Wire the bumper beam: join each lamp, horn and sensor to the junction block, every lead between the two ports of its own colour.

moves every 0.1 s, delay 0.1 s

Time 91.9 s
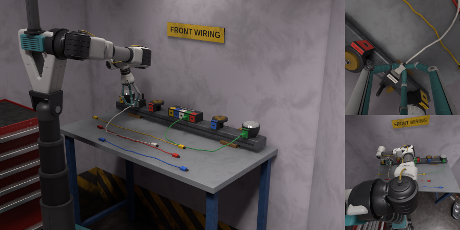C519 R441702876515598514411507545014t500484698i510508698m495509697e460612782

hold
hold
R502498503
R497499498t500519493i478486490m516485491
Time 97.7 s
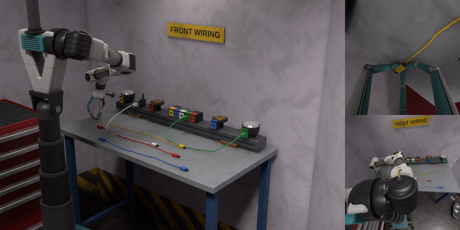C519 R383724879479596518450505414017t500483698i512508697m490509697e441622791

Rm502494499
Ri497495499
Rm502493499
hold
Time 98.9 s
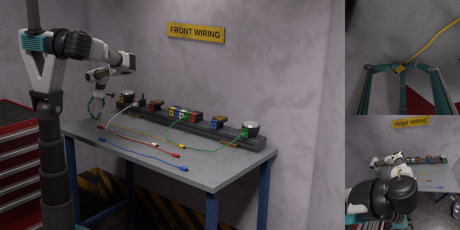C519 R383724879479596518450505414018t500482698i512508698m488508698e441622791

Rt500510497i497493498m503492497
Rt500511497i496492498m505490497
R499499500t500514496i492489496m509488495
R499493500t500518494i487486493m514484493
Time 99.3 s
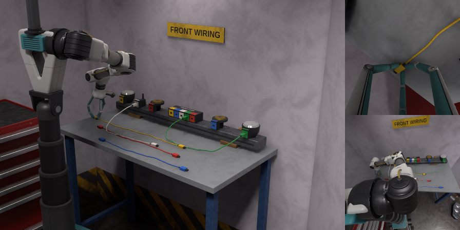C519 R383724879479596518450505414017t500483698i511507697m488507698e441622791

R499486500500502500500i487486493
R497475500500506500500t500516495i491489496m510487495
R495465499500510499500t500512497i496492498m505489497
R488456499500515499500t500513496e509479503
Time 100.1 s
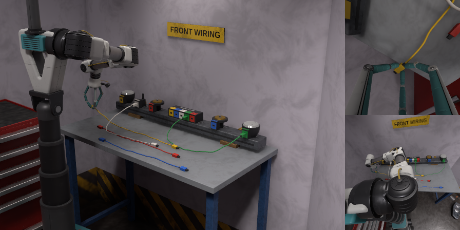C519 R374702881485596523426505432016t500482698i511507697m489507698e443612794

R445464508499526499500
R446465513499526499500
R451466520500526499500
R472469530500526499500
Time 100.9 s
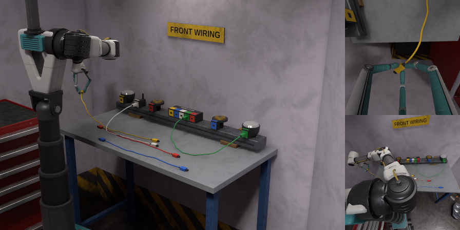C519 R363686895500597526403505478016t500482698i511507698m489507698e420606804

R558500495500526500500e532499492
R558503483500526500500
R557506476499525500500
R557509474499525500500
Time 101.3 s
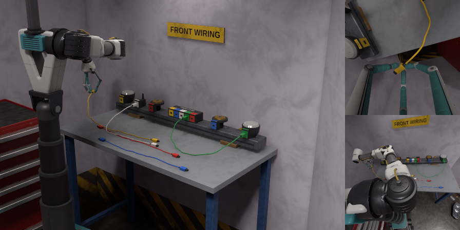C519 R384688892507597524401505509015t500483698i510508697m491509698e431606801

R556512476499525500500
R554517484499525500500
R550522494499524500500
R543525505499520499500e501511496
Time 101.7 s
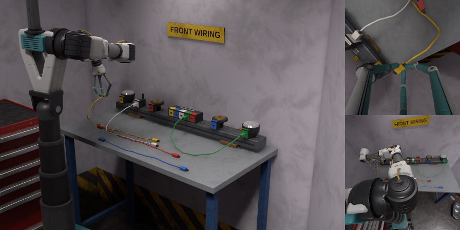C519 R402693887513597521407505535015t500483698i509508697m491509698e441610795

R534527512499514499500e491508502
R523523515499508499500e485507505
R514518515
R507511510
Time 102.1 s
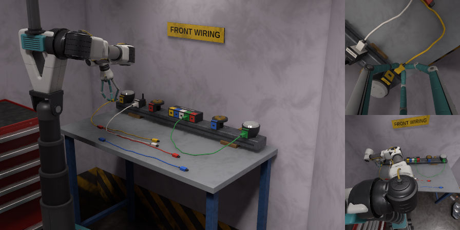C519 R410700890515597518410506544015t500483698i509508697m491509698e438612796

hold
R500501502
hold
hold
hold
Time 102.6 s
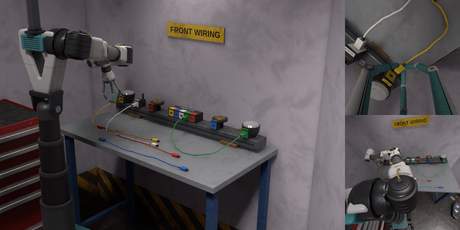C519 R411702892515597518410506544015t500483698i509508697m491509698e437613797

R501499503499501501500
R504499506498501501500
R506499509497501501500
R506498509
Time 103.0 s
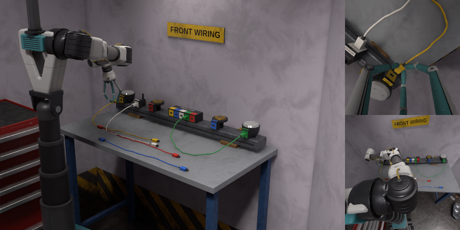C519 R412702894515598516411506545015t500483698i509508697m491509698e435613798

R505498508
R505498507i491491495m510490495
R505499507
R505499507500500500500
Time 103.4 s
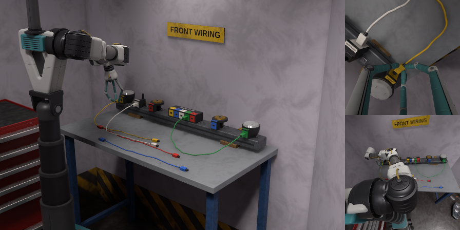C519 R414702896514598515411506545015t500483698i510508697m492509697e431612799

R504499505
Rt500514496i488490495m510490495
Rt500516495i485488494m512488495
Rt500518494i482487492m514487493
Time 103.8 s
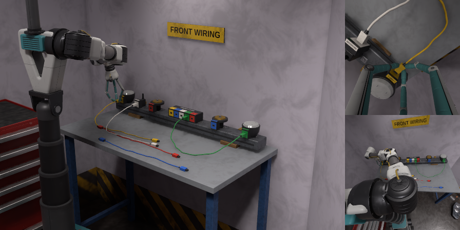C519 R414702897514598515411506545015t500483698i511508697m493509697e430612799

Rt500519494i481486492m514486493
hold
R502498503t500522492i477484489m517484490
R505498505t500525491i474483487m521482489
R508497508m521481488
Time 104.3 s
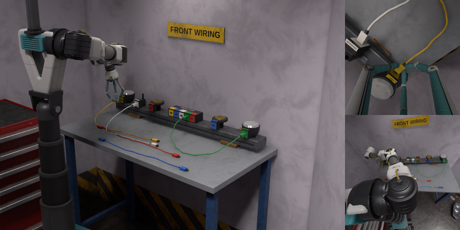C519 R415702897514598514411506545014t500484698i511508697m494509697e430612800

R509497509t500525490
R510496510m519480489
R511497510
Ri473483487m521481488
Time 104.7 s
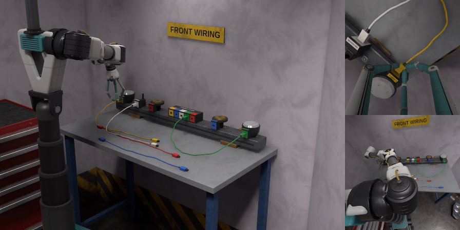C519 R415701898513598514411506545014t500484698i512508697m496510697e427612800

R510497509
hold
hold
hold
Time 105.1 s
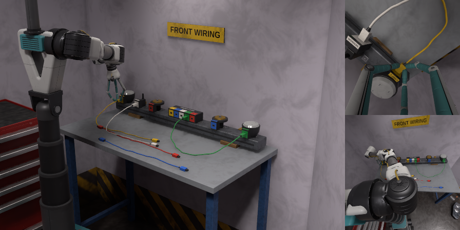C519 R416702898513598514411506545014t500485698i512509698m496510697e426612801

hold
R501497502
R497498498t500518494i479486491m516485491
R496499497t500506498i493495497m506495497
R496499497t500499500i501500500m500501500
R496499496t500499500i502501500m499501500
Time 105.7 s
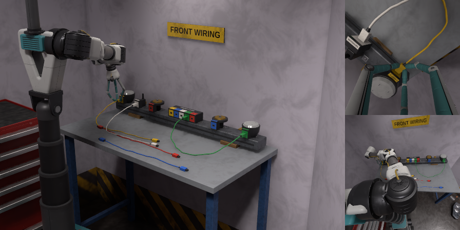C519 R416702898514598515411506545016t500483698i511509697m496511697e429612800

R495497495500500500500t500499500i503501501m498500500
R495489494t500499500m498500500
R495480491500501500500t500499500i504501501m498500500
R496472481500504500500t500494500i507503500m490503501e527486493
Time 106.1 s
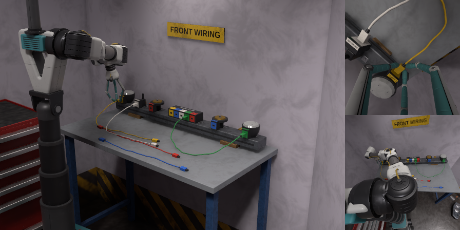C519 R415700897514598515411506545020t500481698i514510698m493512697e431612799

R497471468500509500500t500494501i507503501m488502502
R501479452501515500500m489501502
R505491440501520500500t500498501i503500501m493500501
R513502433501524499500
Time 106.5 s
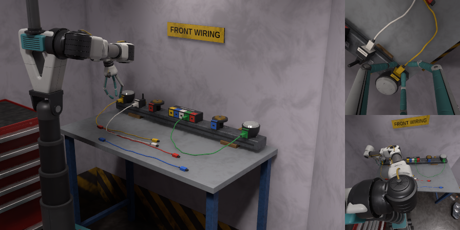C519 R415693885516598514417506556036t500475699i521513699m480513699e445609793

R521507431500525499500i501500500m498500500
R527510432500526499500e546512462
R531510433500526500500e544511460
R534511435500527499500e542509458
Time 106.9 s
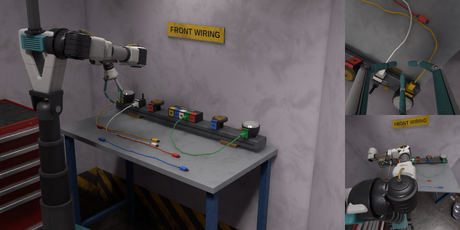C519 R421695866520597511433505574038t500474699i522513699m478513699e461613781

R536511435500527499500
R538511437500527499500
R539511437500526499500
R539510438500526499500
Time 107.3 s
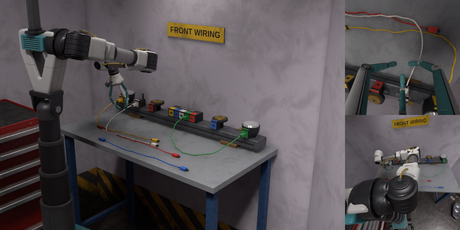C519 R433699846523597506457505590038t500474699i522513699m478513699e473617767

R540510438500526498500
R540510439500526498500e528504448
R540511439500527498500e526502447
R540512440500527499500
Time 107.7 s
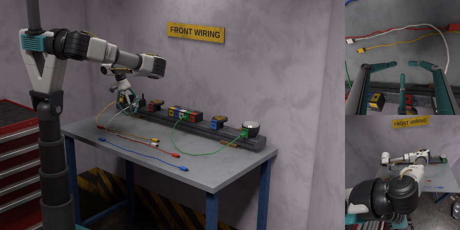C519 R446702826525597499484505599038t500474699i522513699m478513699e482619751

R540514439499526499500
R540515440499526499500
R539517442499525498500
R536519449500523498500
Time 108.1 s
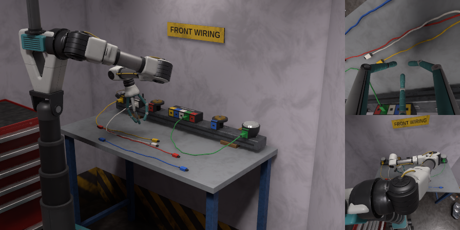C519 R459707807524597492512505599038t500474699i522513699m478513699e488619733

R532521457500519498500
R526521470500514499500
R520519480499509499500e503499482
R512514490499505500500
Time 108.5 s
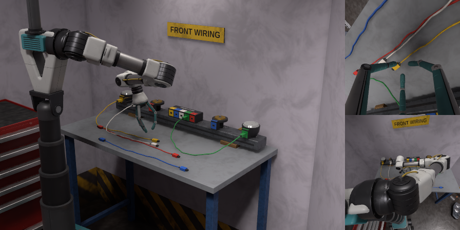C519 R469713793524596487532505595038t500474699i522513699m478513699e489620722

hold
R501502499500501500500
hold
hold
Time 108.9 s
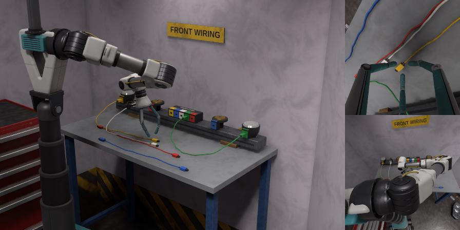C519 R472716792523596486535505594038t500474699i522513699m478513699e490620722

R504504499
R508510498
R510516497
R509518497
R506516498
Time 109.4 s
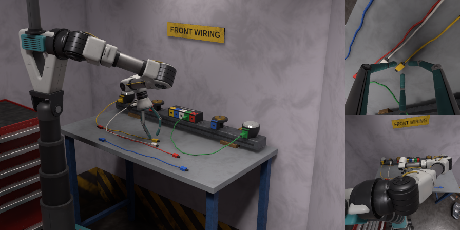C519 R474720791523596486535505594038t500474699i522513699m478513699e489621721

R503513498
R501508499
R500505499i501501501
hold
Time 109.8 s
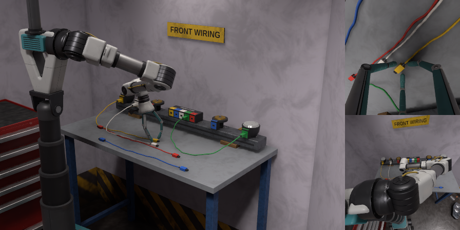C519 R475723791523596486535505594037t500474699i520511698m478513699e489622721

Rt500503500i501501502m502499500
Rt500508500i496498502m506496500
Rt500501500i501502502m501499500
Rt500505498i496498500m506496498
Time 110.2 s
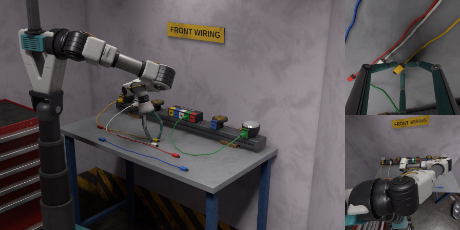C519 R475724791523596487535505594027t500480699i516509698m482511699e489622721

Rt500510497i491495498m512493496
Rt500513496i487493496m516491495
hold
Rt500510497i492493497
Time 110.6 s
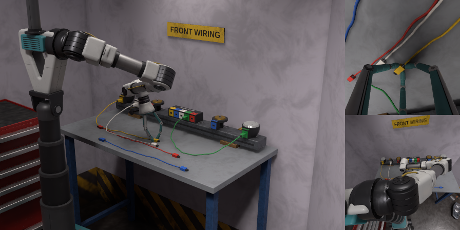C519 R476724791523596486535505594015t500484698i509508696m490509697e489622721

Rm509492497
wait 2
R499493499500499500500t500515495i487490494m514488493
R499487499500497500500t500517495i485489494m516487493
R499480500500493500500t500514496i489491495m512489494
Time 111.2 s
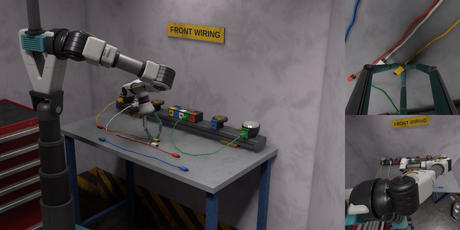C519 R476723791523596486534505594013t500484698i507507696m492509697e489622720

R498476500500489500500t500511497i494493498m507491497
R498473501500484500500t500512497m506491497
R499472502499480500500
R499470504499477501500m506490497
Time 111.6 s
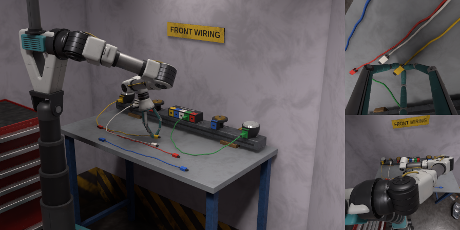C519 R476716791525596490520505598013t500483698i507507697m492509697e490618718

R500469506499475501500e507480493
R500470510499475501500
R500471515499474500500
R501474519498474500500i495492496m506490496
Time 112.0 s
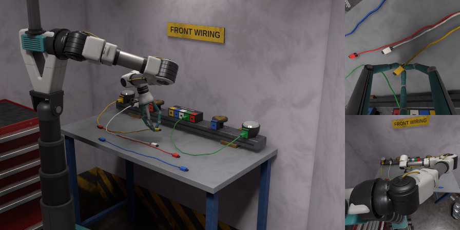C519 R476707794526597496493506600013t500483698i507507697m492509697e492613717

R501477522498474500500
R502479524499474501500
R502480526499474501500
R503481526499474501500
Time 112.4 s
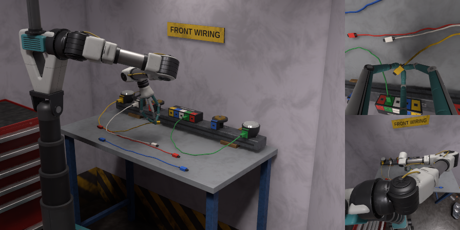C519 R477700802525597501466508594013t500483699i507507696m492509697e493609719

R503482527499474500500
R504485527499474500500t500513496i495492498m505489497
R505487528499474500500
R508491528499474499500e501490510
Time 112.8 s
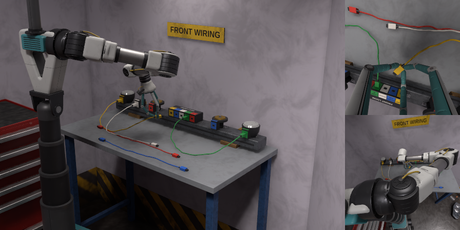C519 R478696810524597506444509582013t500483699i507507696m491508697e493607722

R511495528499475499500
R513501525499475499500
R514507523499476500500
R515513522499480500500
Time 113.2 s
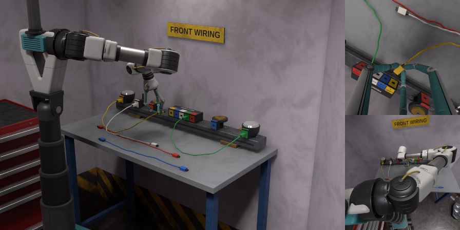C519 R483696820522597512422510561013t500483699i507507697m491508697e493605726

R516517522500485500500i496491497
R513518521
R510515517
R505510511
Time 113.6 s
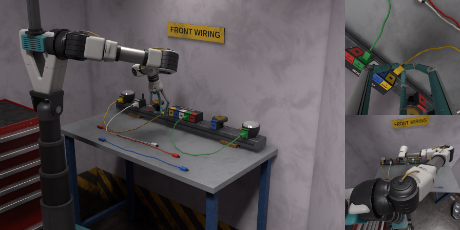C519 R487701826520597514414510551013t500483699i507506697m491508697e492607730

R502504505500499499500
hold
hold
Rt500514495m504489497
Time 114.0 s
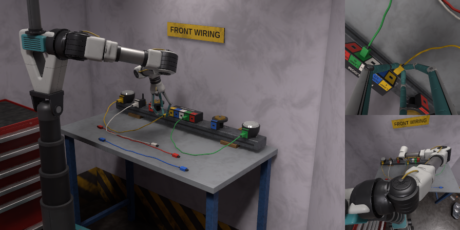C519 R488703828520597514414511550013t500483699i507506697m491508697e492607731

hold
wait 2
R498498500
hold
hold
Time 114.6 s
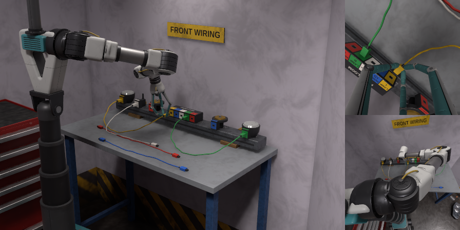C519 R488702828520597514414511550013t500483698i507506697m491508697e492607731

R501497503500499501500
R503497506i497491497m504489497
R506497509500499501500
R506498510500499501500
R506498509
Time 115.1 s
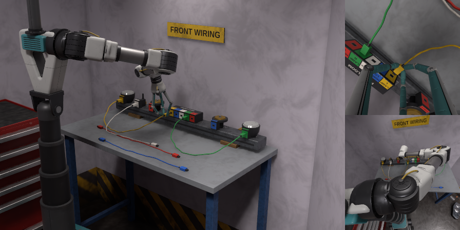C519 R490702830519597514413510549013t500483698i507506696m491508697e492607733

R505498508t500514497i492493497m510491496
R505499507
R505499507
R504498506
